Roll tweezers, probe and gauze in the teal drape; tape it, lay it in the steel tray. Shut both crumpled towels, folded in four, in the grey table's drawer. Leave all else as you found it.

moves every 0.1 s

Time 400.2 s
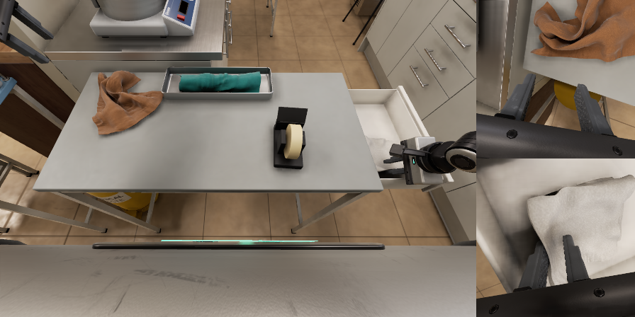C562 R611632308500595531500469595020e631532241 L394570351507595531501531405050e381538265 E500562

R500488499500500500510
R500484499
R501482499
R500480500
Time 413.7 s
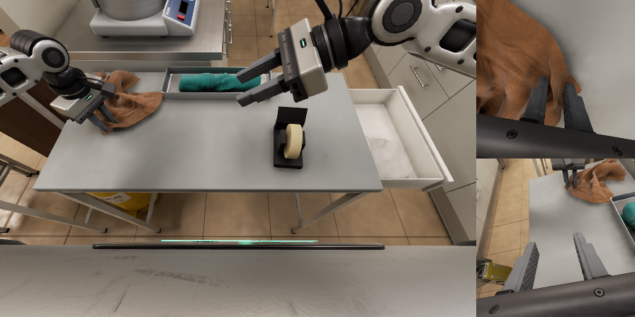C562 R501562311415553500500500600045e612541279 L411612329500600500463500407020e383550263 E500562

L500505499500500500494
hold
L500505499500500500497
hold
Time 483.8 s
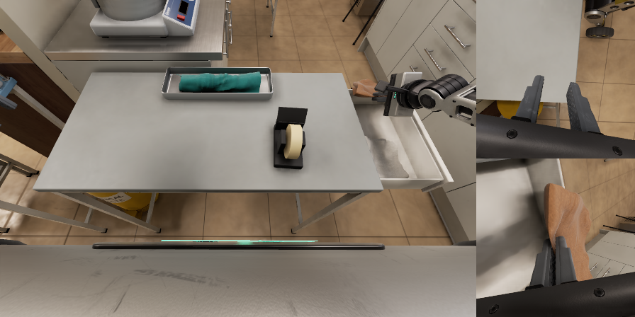C562 R611618363500573569500431573003e621547262 L404565298524597500483504402030e371526230 E500562

R500508488
R500507488499500500500
R500507488
R500508488498500500500
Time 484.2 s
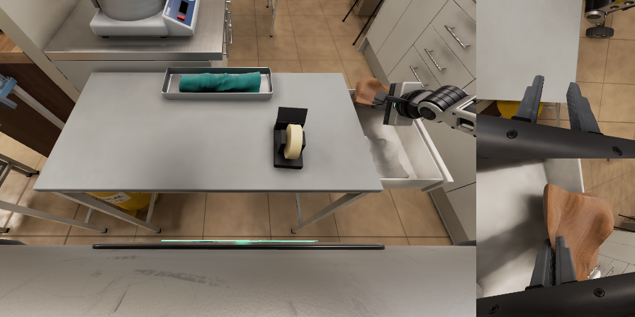C562 R611622358500573568500432573003e623547259 L404565298524597500483504402030e371526230 E500562

R500508488
R500508488498500500500
R500508488497499500500
R500508488
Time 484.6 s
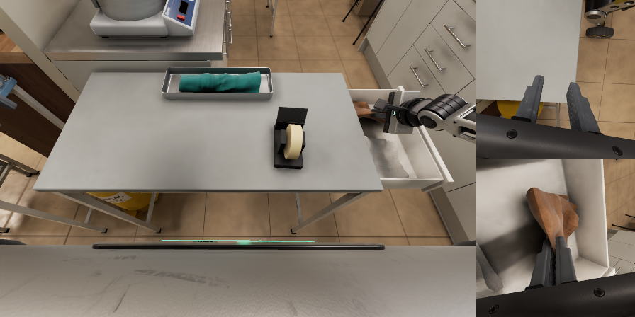C562 R611625353500576565500435576003e624547256 L404565298524597500483504402030e371526230 E500562

R500508489498500500500
R500507490497501500500
R500506491497500500500
R500506492498500500500
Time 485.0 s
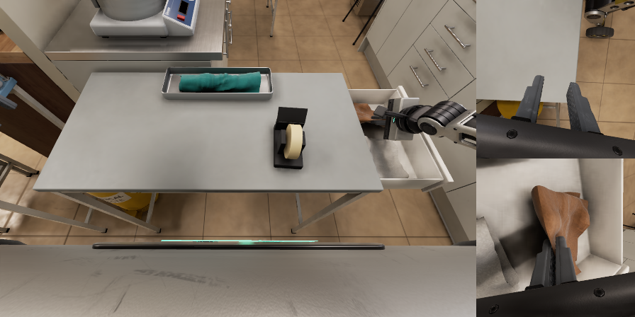C562 R611628348500578562500438578003e624547255 L404565298524597500483504402030e371526230 E500562

R499505494498500500500
R500503496
R500502496499500500500
R500502497499500500500
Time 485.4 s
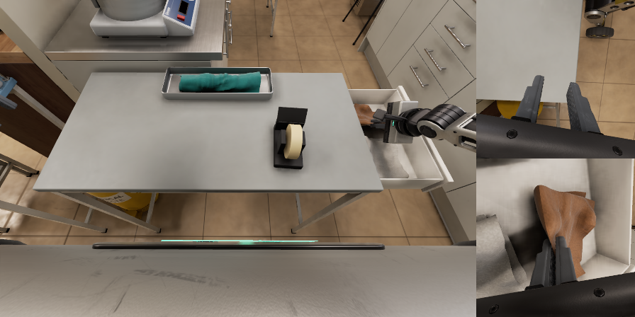C562 R611630346500579561500439579003e625546254 L404565298524597500483504402030e371526230 E500562

R500502498499500500500
hold
hold
hold
R500503499
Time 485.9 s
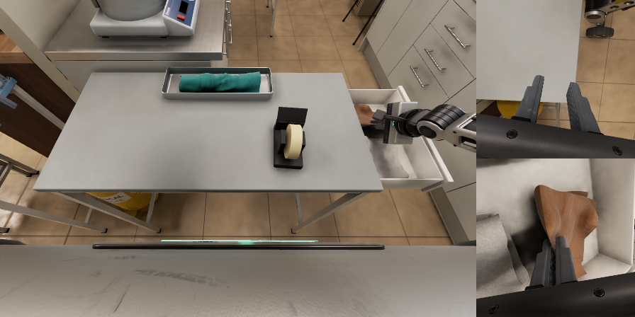C562 R611630346500580560500440580003e625546254 L404565298524597500483504402030e371526230 E500562

R500506497499499500500
R500507497
R500506498499500500500
R500504498
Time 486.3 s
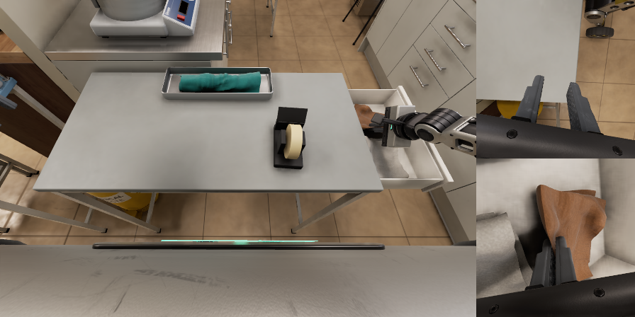C562 R611633345500581559500441581003e624547254 L404565298524597500483504402030e371526230 E500562

hold
hold
hold
R500500500500500500509
hold
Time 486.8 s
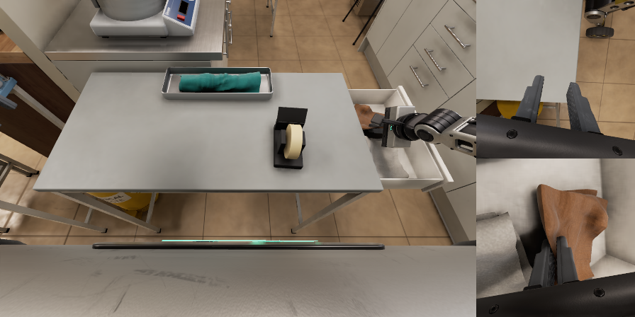C562 R611633344500581559500441581013e624547254 L404565298524597500483504402030e371526230 E500562

hold
hold
R500500500500500500510
hold
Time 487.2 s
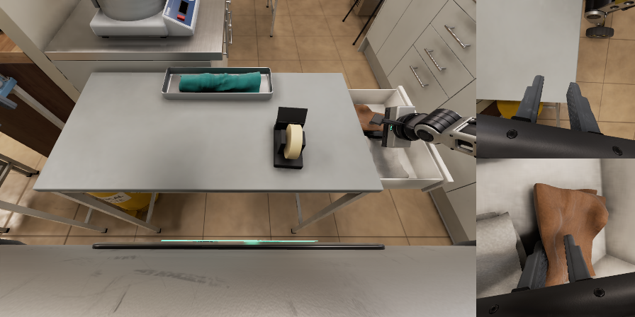C562 R611633344500581559500441581022e624547254 L404565298524597500483504402030e371526230 E500562

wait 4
R500498499
R500496497
R500493494
R500490491
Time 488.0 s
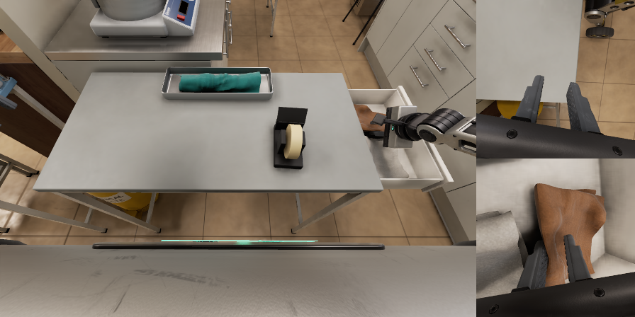C562 R611631343500581559500441581022e625546253 L404565298524597500483504402030e371526230 E500562

R500486490
R500484490
R500483491498500500500
R501481492497500500500
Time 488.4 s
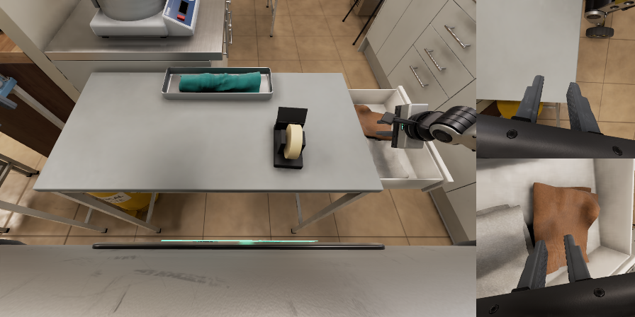C562 R611626339500581559500441581022e628541248 L404565298524597500483504402030e371526230 E500562

R502481492497500501500
R503481493497500501500
R503481496497499500500
R504482498497499500500
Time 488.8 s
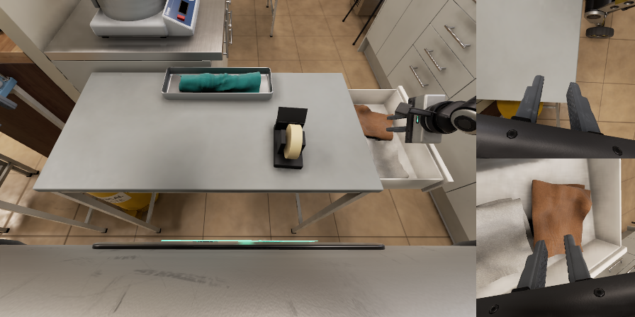C562 R613616336499584554500446584022e630536245 L404565298524597500483504402030e371526230 E500562

R507483499497500500500
R509483499497500500500
R511483500497500500500
R512484499497500500500
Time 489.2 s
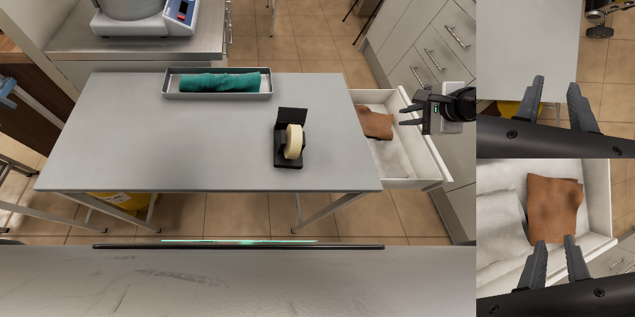C562 R616608335499586550500450586022e630533243 L404565298524597500483504402030e371526230 E500562

R512486499497500500500
R510488500
R507492500499500500500
R505496500
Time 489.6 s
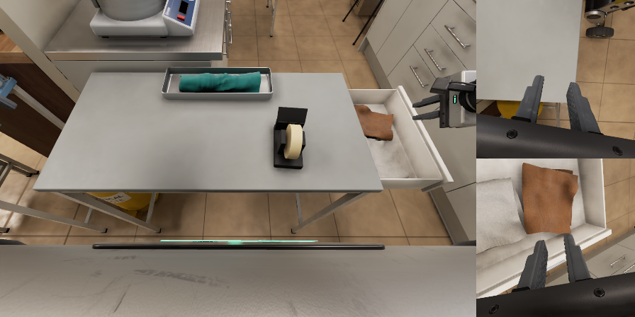C562 R621603335499588547499453588022e631531242 L404565298524597500483504402030e371526230 E500562

R502498500499500500500
hold
hold
hold
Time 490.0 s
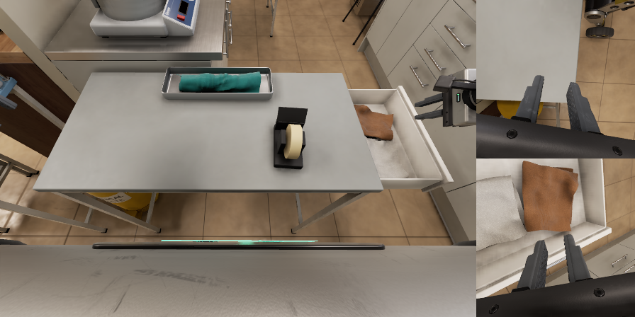C562 R621602335499588547499453588022e631531242 L404565298524597500483504402030e371526230 E500562

R505501500500500500478
R510500500
R518500500
R525500500
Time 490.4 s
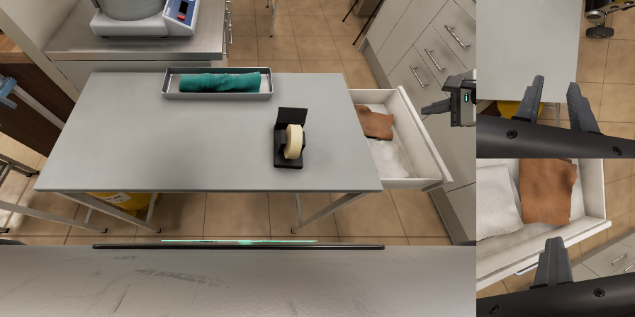C562 R627603335499588547499453588000e631531241 L404565298524597500483504402030e371526230 E500562

R529500499
R530500499500501499500
R530501500
R528502500501500500500
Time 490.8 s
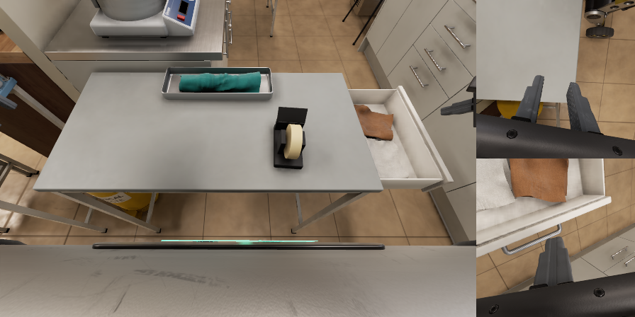C562 R639603335500589547500453589000e631531242 L404565298524597500483504402030e371526230 E500562

R527505499501499501500
R527509499500499501500
R525513499500500501500
R523514499500500501500
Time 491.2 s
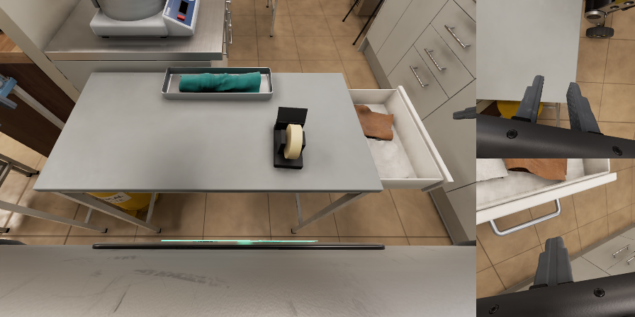C562 R652607335498588547500453588000e630534244 L404565298524597500483504402030e371526230 E500562

R517512499500499501500
R510508499
R505503500
hold
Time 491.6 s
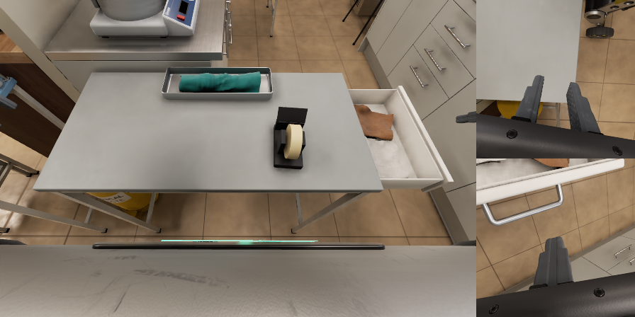C562 R656610334497588547499453588000e629537247 L404565298524597500483504402030e371526230 E500562

hold
R500504500
R500509500
R499515500e498502505
R499519500
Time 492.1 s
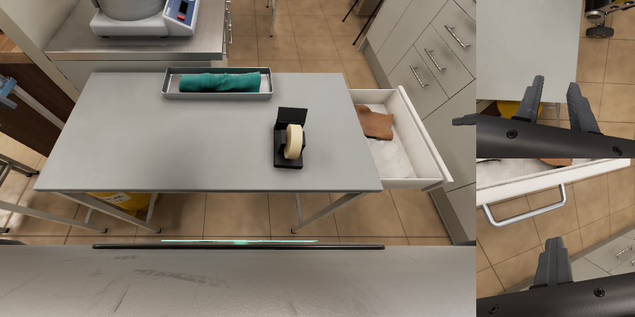C562 R656614334497588547500453588000e628538249 L404565298524597500483504402030e371526230 E500562

R499521500500500501500
R500523499
R499523500
R498522500
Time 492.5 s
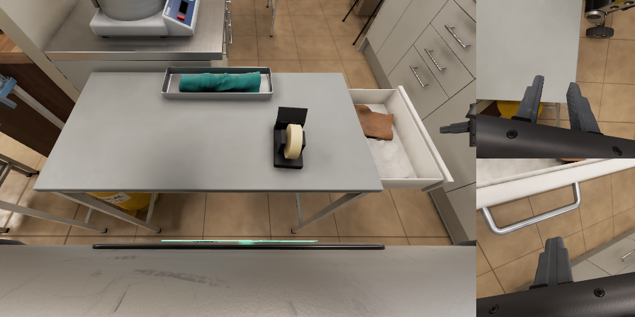C562 R655624334496588547500453588000e626543252 L404565298524597500483504402030e371526230 E500562

R497522500
R496521500
R496516500
R497509500
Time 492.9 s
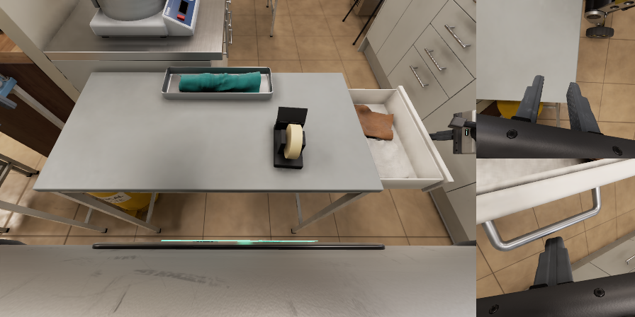C562 R654632334496588547500453588000e624548255 L404565298524597500483504402030e371526230 E500562

R499504499
hold
R500500500
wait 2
R499500500
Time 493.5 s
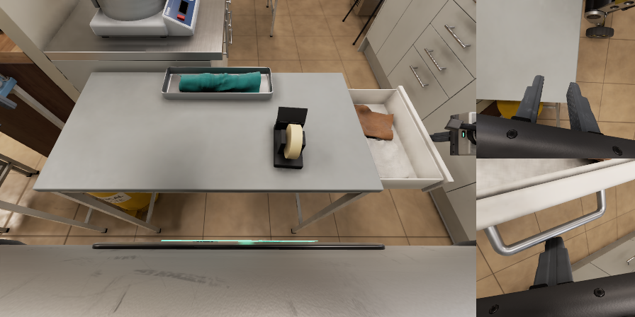C562 R653634334496588547500453588000e624549255 L404565298524597500483504402030e371526230 E500562

R497500500
R495500500
R494500500499500501500
R491500501
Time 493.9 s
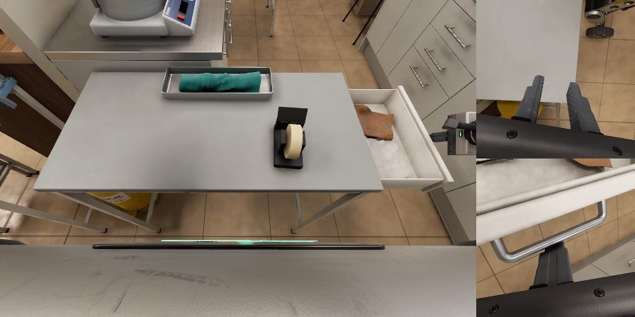C562 R651634334496588546500454589000e624548254 L404565298524597500483504402030e371526230 E500562

R488500501500499501500
R481500501500498503500
R475500501500498504500
R474500501500497504500
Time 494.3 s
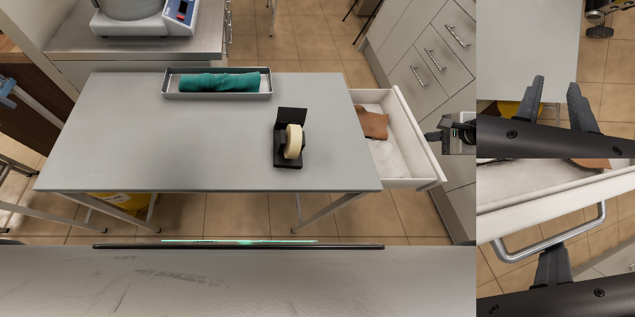C562 R646634334493588547500453588000e625547253 L404565298524597500483504402030e371526230 E500562

R475500501500497504500
R474500501500497505500
R473500501500497505500
R473500501500497505500
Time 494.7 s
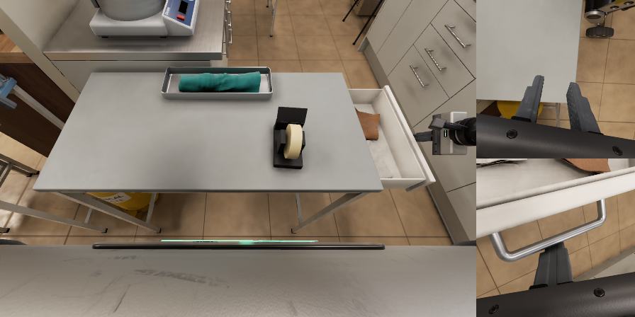C562 R639634334489588546500453588000e625546251 L404565298524597500483504402030e371526230 E500562

R473500501500497505500
R474499501500497505500
R474499501500497505500e501497503
R474499501500497505500e500497501
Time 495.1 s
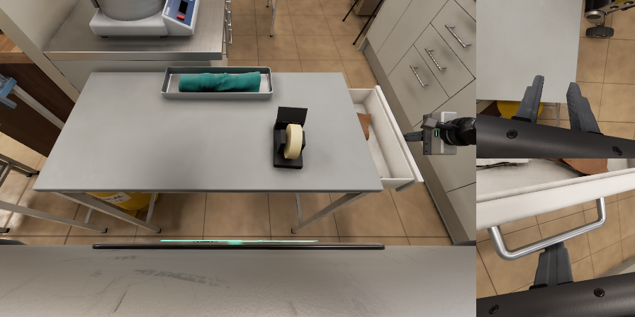C562 R630634334482587546500453588000e626545251 L404565298524597500483504402030e371526230 E500562

R473499501500497505500
R472499501500497505500
R473499501500497505500
R473499501500497505500
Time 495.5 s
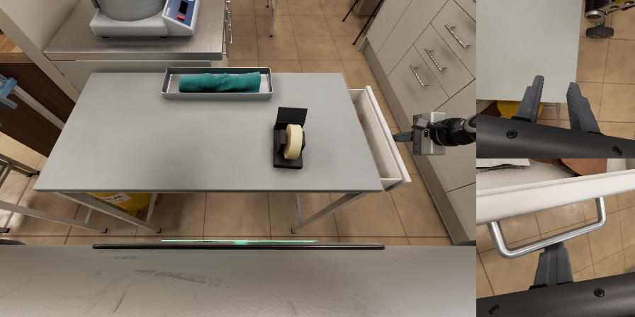C562 R622634334477586546500453588000e626545251 L404565298524597500483504402030e371526230 E500562

R473499501500497505500
R472499501500497506500
R472499501500497506500
R473499501500497505500
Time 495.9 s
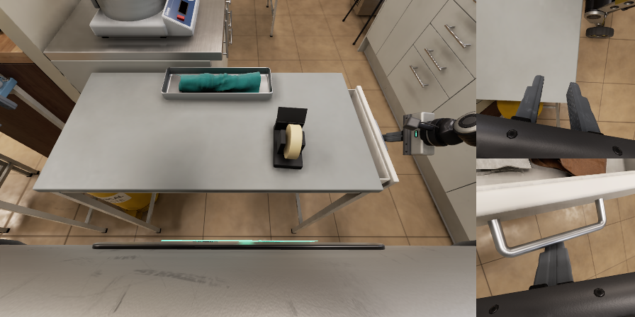C562 R614634334471584545501453588000e626546251 L404565298524597500483504402030e371526230 E500562

R474499501500497505500
R475499501500497505500
R477499501500497504500
R480499501500497503500
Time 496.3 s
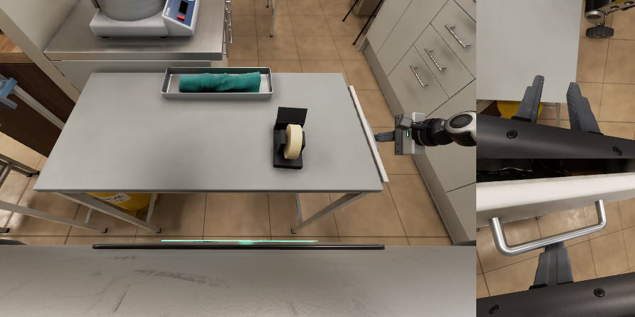C562 R607634334466583544500453588000e625547251 L404565298524597500483504402030e371526230 E500562

R483499501500498503500
R486499501
R488499501500499503500
hold
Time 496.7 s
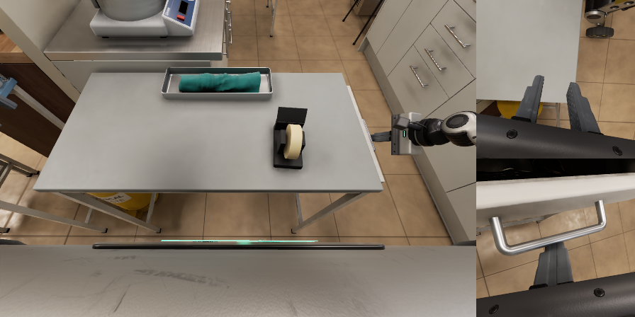C562 R605634334464583544501453589000e625547251 L404565298524597500483504402030e371526230 E500562

hold
hold
R490499501
R489499501
R488499501
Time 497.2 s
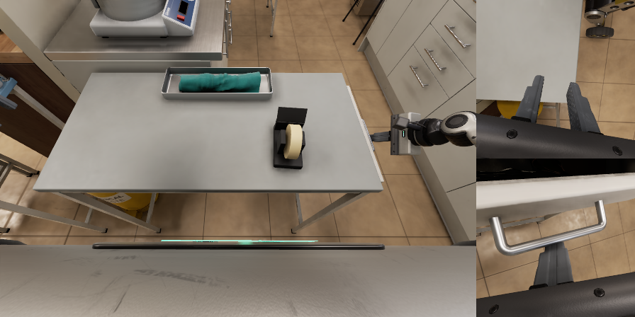C562 R605634334464583544501453589000e625547251 L404565298524597500483504402030e371526230 E500562

R488499501
R488499501
R488499501
R488499501
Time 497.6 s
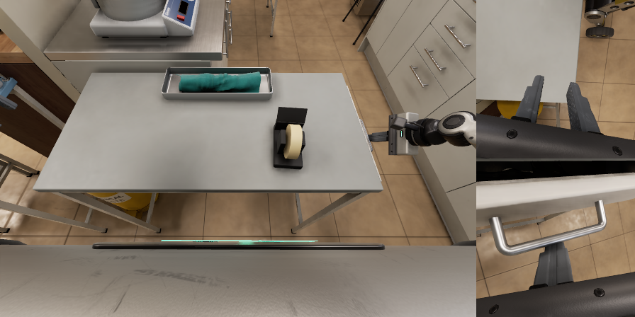C562 R603634334464583544501453589000e625547251 L404565298524597500483504402030e371526230 E500562

R488499501
R488498501
R488498501
R488498501
